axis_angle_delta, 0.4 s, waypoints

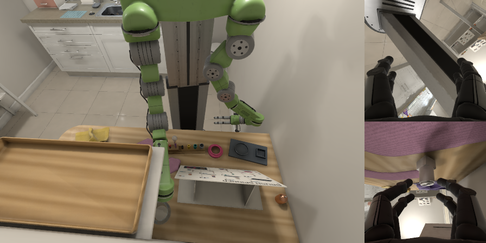R 487 -373 890, -27 -73 -63, 93 -36 3, 49, tips 18 -33 147, 18 32 147, -18 32 147, -18 -32 147. L 45 226 725, -45 -74 -50, 37 -67 65, 126, tips 18 74 147, 18 -74 147, -18 -74 147, -18 74 147. Base. Camera 725 -119 1706, -59 5 -81, 13 99 -3

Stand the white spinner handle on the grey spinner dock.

right position: 1.0 1.0 -0.8; rotation: 0.95 0.14 0.28 3.0; gripper: 5.0; thumb: 0.0 0.0 0.0; index: 0.0 0.0 0.0; middle: 0.0 0.0 0.0; ring: 0.0 0.0 0.0
left position: 0.0 0.0 0.0; rotation: 0.70 -0.71 -0.07 0.1
base: 0.0 0.0 0.0
